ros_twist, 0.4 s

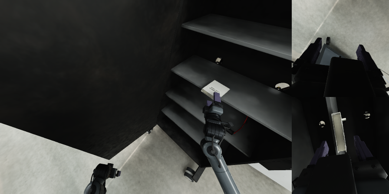R 634 -336 1262, 97 -26 0, 0 0 100, 70. L 204 247 847, 0 0 -100, 0 -100 0, 94. Base. Head 8 52. Camera 234 10 1726, 61 8 -79, 14 -99 0

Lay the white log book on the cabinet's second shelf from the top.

right_twist: {linear: {x: 0.006, y: 0.046, z: 0.083}, angular: {x: 0.10, y: 0.34, z: 0.00}}
right_gripper: {position: 0.070}
left_twist: {linear: {x: 0.000, y: 0.000, z: 0.000}, angular: {x: 0.00, y: 0.00, z: 0.00}}
left_gripper: {position: 0.094}
cmd_vel: {linear: {x: 0.000, y: 0.000}, angular: {z: 0.000}}
head: {pan: 0.00, tilt: 0.00}
